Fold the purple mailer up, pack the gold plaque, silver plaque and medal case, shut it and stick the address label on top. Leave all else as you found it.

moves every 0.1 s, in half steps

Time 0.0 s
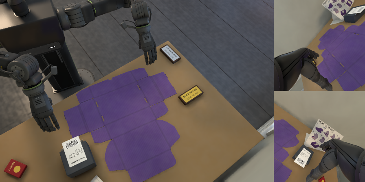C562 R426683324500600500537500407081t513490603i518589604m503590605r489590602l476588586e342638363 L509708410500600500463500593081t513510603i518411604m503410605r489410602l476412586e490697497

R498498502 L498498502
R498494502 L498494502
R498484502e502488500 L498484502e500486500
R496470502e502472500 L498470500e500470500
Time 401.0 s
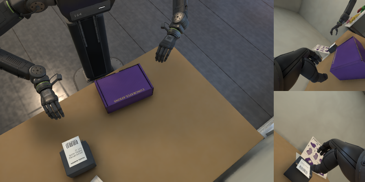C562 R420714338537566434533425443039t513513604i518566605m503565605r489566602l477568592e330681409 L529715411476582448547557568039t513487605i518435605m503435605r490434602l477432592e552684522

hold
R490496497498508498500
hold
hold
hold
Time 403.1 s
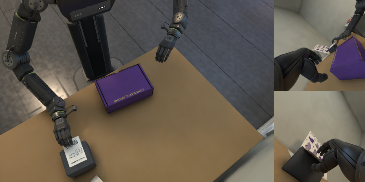C562 R428740315537547420519412458035t513516605i518563605m503563605r490564602l477566592e357713408 L529716411476582448546557568039t513487605i518435605m503435605r490434602l477432592e552684522

hold
hold
Rt500505500i500495500m500495500r500495500l499496500
hold
Rt500505500i500495500m500495500r500494500l500496500
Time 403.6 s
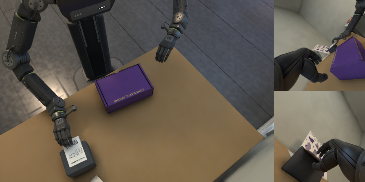C562 R428740315537547420519412458027t513520605i518559605m503558605r490559602l477562592e357713408 L529716411476582448546557568039t513487605i518435605m503435605r490434602l477432592e552684522

Rt500504500i500495500m500495500r500494500l500495500
Rt500504500i500495500m500495500r500494500l500495500
Rt500504500i500495500m500495500r500494500l500495500
Rt500504500i500495500m500495500r500494500l500495500
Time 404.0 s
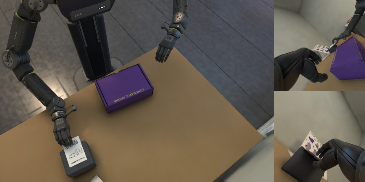C562 R428740315537547420519412458016t513524605i518553605m503553605r489552602l477557592e357713408 L529716411476582448546557568039t513487605i518435605m503435605r490434602l477432592e552684522

Rt500504500i500495500m500495500r500494500l500495500
Rt500505500i500495500m500495500r500494500l500494500
Rt500505500i500495500m500495500r500494500l500494500
Rt500505500i500495500m500495500r500495500l500494500
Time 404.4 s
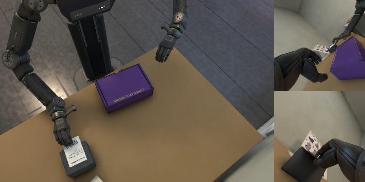C562 R428739315537547420519411458005t513530605i518547606m503547606r489545603l477549592e357713408 L529716411476582448546557568039t513487605i518435605m503435605r490434602l477432592e552684522

Rt500505500i500494500m500500499r500499499l500494500
Rt500505500i500500499
Rt500506500m500501500
Rt500506498i499494498m500497500r500499500l500495500
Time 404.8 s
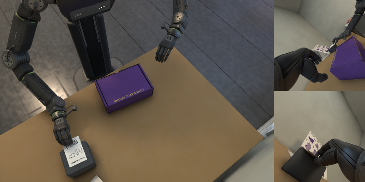C562 R428739315537547420519411458002t513533605i518548606m503548605r489546602l477544592e357713408 L529715411476582448547557568039t513487605i518435605m503435605r490434602l477432592e552684522

Rt501510496i499489497m500494499r501498499
Rt501513494i499486496m501493498r501496499
Rm501494497
Ri499489496r500498499
Rr500498499
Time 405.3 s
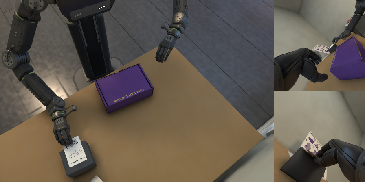C562 R428739315537546419519411458000t513535604i517545606m504546605r490544602l477540592e357713408 L529716411476582448546557568039t513487605i518435605m503435605r490434602l477432592e552684522

hold
hold
R498494502
R498484502
R498476500
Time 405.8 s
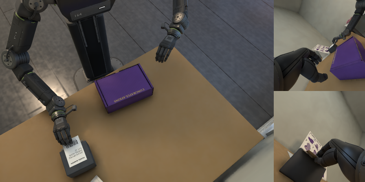C562 R428738315537546420519411458000t513535604i517544606m504545605r490544602l476540592e357713408 L529716411476582448546557568039t513487605i518435605m503435605r490434602l477432592e552684522

R498468502502498502500
R498458504e482486499
R496450504e478484499
R498444504502500500500e480486499
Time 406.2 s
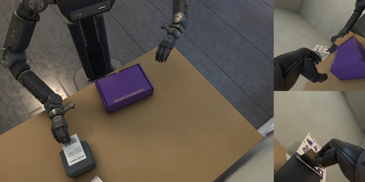C562 R428731315537548420521412457000t512535604i517543606m504544604r490542601l477540592e354711409 L529715411476582448547557568039t513487605i518435605m503435605r490434602l477432592e552684522

R498440506e478484501
R491428519502500500500
R482416537
R477408549502500502500
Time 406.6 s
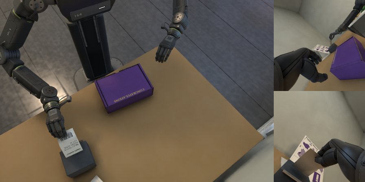C562 R426718319537549421521413456000t512535604i517543606m504544604r490542601l477540592e348707409 L529716411476582448546557568039t513487605i518435605m503435605r490434602l477432592e552684522

R479410551502500502500
R486436537
hold
hold
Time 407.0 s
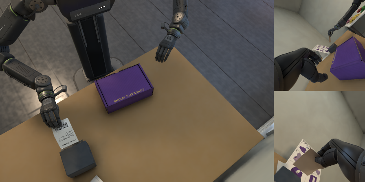C562 R424708324536550421522413455000t512535604i517543606m504544604r490542601l477540592e340698409 L529715411476582448546557568039t513487605i518435605m503435605r490434602l477432592e552684522

hold
hold
hold
hold
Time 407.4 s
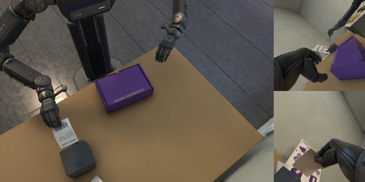C562 R424708324536550421521413455000t512535604i517543606m504544604r490542601l477540592e339698409 L529715411476582448547557568039t513487605i518435605m503435605r490434602l477432592e552684522

R528502534 Lt500498500i500502500m500502500r500502500l500501500
R556504566 Lt500494499m500501500l500502500
R579506589t503511496m500495498l501499499 Lt500498500m500502500l500501500
R584506595502500500500 Lt500495500i500503500l500501500
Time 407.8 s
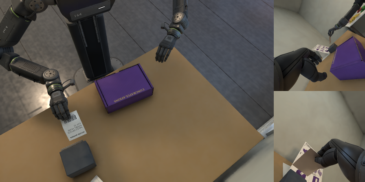C562 R431709333536550421521413455000t513535604i517543606m504544604r490542601l477540592e342702411 L529716411477582448547557568034t513483604i518437605m503436605r490436602l477434592e552684522

R586508598 L500498502t500501500i500501500
R586510598 L498498496500502498500
R586508598 L496500474506510492500i500499500
R586508596500498500500 L493504449515520487500
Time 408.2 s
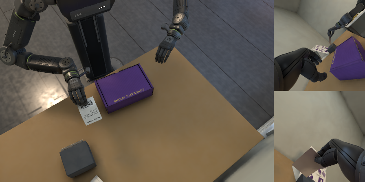C562 R448711352536551422521414454000t513535604i517543606m504544604r490542601l478539591e352713415 L528716409477583450550554567034t513484604i518437605m503437605r490436602l477434592e553684520

R586508596 L494506430523526481500t500501500
R586510596 L493506421525530480500
R586508598 L489506419525530478500
R584508597 L481506421524532475500
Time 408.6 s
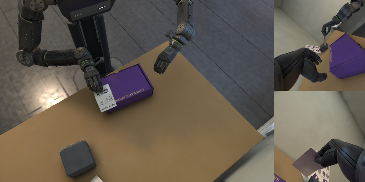C562 R463713368536551422522414454000t513535604i517543606m504544604r490542601l478539591e366723422 L528718396479592467567538564035t512485604i518437605m503437605r490436602l477434592e557689500

R584508597502498500500 L455510421520532473500
R584508595 L427516423514532471500
R584508595 L406520426510532471500
R580508591 L404520430508532472500
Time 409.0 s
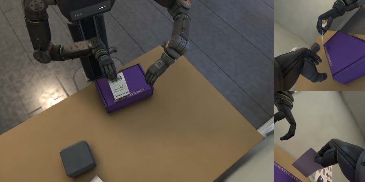C562 R478714384536551422522414454000t513535604i517543606m504544604r490542601l478539591e381730431 L516721383489597479583520552035t512485604i518437605m503437605r490436602l477434592e554694476

R556504566 L431512452505522480500
L461506476
R507500512 L486500495498504496500
hold
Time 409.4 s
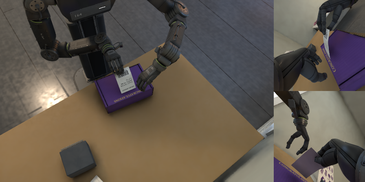C562 R483715391536551422522414454000t513535604i517543606m504543604r490542601l478539591e388731436 L510723378494598481588514545035t512485604i518437605m503437605r490436602l477434592e550696465

hold
hold
hold
hold
R496500500
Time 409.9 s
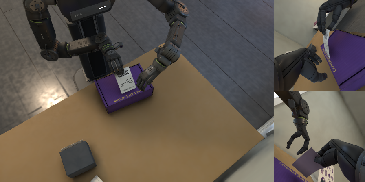C562 R483715391536552422522414454000t513535604i517543606m504543604r490542601l478539591e388731436 L510723378494598481588514545035t512485604i518437605m503437605r490436602l477434592e550696466

hold
hold
hold
R496510500t501511496l499501500 L488502497506502494500
R496520502 L480504495513504489500
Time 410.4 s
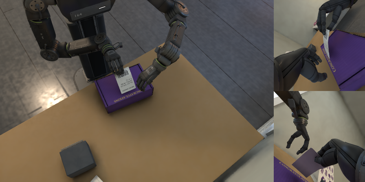C562 R483715390536552422522414454000t513535604i517543606m504543604r490542601l477539591e387731436 L510723378495598482588513545035t512485604i518437605m503437605r490436602l477434592e550696465

R496528502 L472504492517506483500e495476454
R496528502 L470504494519504483500e499466452
R496524506 L470504496513504487500e500468462
R493520510 L470506498e500480474
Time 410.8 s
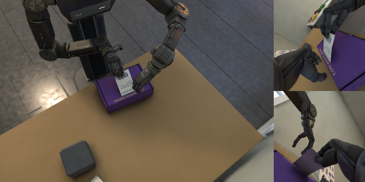C562 R483720390536552422522414454000t513535604i517543606m504544604r490542601l477540591e386731436 L506724377503600491590502543035t512485604i518437605m503437605r490436602l477434592e549691458

R493516514 L468504498e499488482
R493516516 L468506500e497492486
R493516514 L468506500
R491516513 L466508500
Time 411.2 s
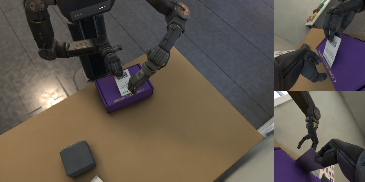C562 R482723393536551422522414454000t513535604i517543606m504544604r490542601l477540591e385731437 L501725377504600492590499543035t512485604i518437605m503437605r490436602l477434592e549690455

R491518513 L466510502
R491518513 L466510502
R493522514 L466512502
R493528514 L466514500
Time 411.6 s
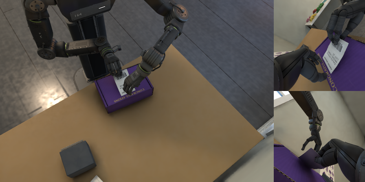C562 R481726395536551422522414454000t513535604i517543606m504544604r490542601l477540591e383731438 L496727377504600492590499543035t512485604i518437605m503437605r490436602l477434592e547691454

R493534514 L466516500
R493534514 L470518500
R493524510 L476522506
L483524511
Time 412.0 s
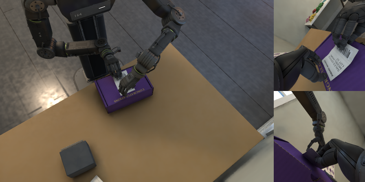C562 R480732397536551422522414454000t513535604i517543606m504544604r490542601l477540591e382731439 L490731377504600493590499543035t512485604i518437605m503437605r490436602l477434592e545693452

L491520509
hold
hold
hold
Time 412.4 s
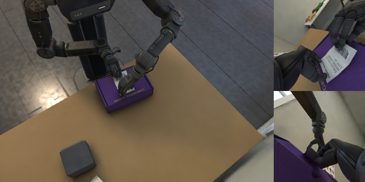C562 R479733397536552422522414454000t513535604i517543606m504544604r490542601l477540591e382731439 L489733378504600492590499543035t512485604i518437605m503437605r490436602l477434592e545695453

hold
hold
hold
R500498502
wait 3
R500500502 L498504504
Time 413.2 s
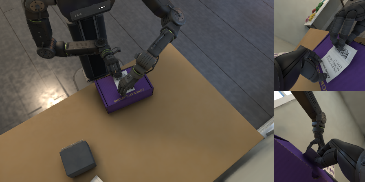C562 R480732397536552422522414454000t513535604i517543606m504544604r490542601l477540591e382731439 L489733378504600492590499543035t512485604i518437605m503437605r490436602l477434592e545695453

L496512508
L495516510
R498498502 L495516510
L493512514500498500500
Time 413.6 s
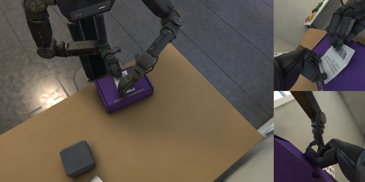C562 R480732397536552422522414454000t513535604i517543606m504544604r490542601l477540591e382731439 L489735379504600492590500543035t512485604i517437605m503437605r490436602l477434592e545695454

L491510519
L488510527i501499500
L486510529
L486508529t504500501
